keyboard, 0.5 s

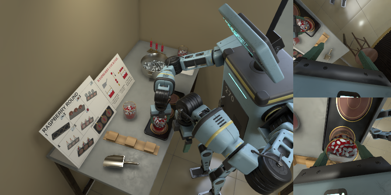R 88 1036 772, 0 100 0, 99 0 12, 80. L 153 782 496, 0 100 0, 19 0 -98, 110. Base. Camera 1970, 1 74 68, 100 -1 0

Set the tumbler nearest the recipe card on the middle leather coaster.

R> f1 z22
